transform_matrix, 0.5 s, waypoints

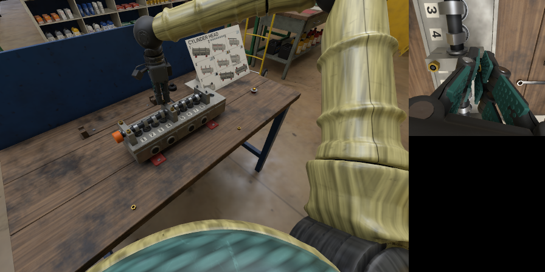R 717 -98 177, 1 0 -100, 100 4 1, 6. Base. Camera 124 -31 572, 63 -26 -73, -38 -92 0
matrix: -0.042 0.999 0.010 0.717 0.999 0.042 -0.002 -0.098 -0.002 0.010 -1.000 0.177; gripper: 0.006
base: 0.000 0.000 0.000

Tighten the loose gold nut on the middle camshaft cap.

matrix: -0.037 0.999 0.010 0.717 0.999 0.038 -0.001 -0.100 -0.001 0.010 -1.000 0.178; gripper: 0.024
base: 0.000 0.000 -0.001
